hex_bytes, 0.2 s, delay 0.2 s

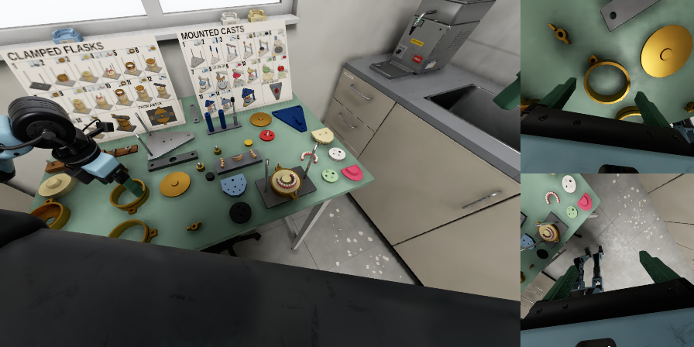R 347 108 180, 0 100 0, 99 0 -14, 110. L -380 401 251, 0 100 0, 94 0 -34, 106. Base. Head 8 54. Camera 1341, 0 81 59, 100 0 0

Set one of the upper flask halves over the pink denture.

8008008008008008000007F3804883800800800099800800800800800
